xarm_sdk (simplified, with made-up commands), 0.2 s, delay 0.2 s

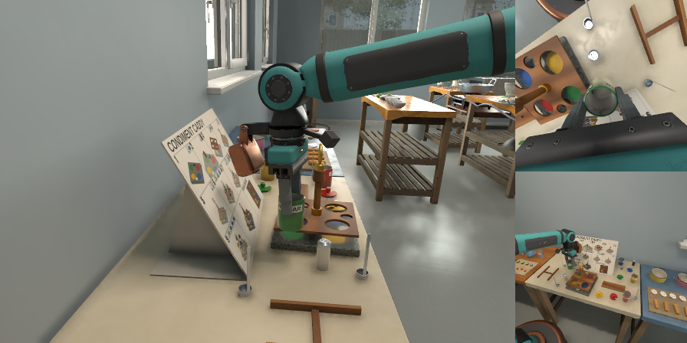R 574 -78 131, -8 2 -100, 17 99 0, 50. Camera 503 576 408, 20 -93 -31, -98 -21 1
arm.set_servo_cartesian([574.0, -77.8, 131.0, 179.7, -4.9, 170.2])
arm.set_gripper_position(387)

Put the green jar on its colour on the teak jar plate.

arm.set_servo_cartesian([573.4, -148.0, 124.5, 180.0, -5.0, 183.6])
arm.set_gripper_position(310)
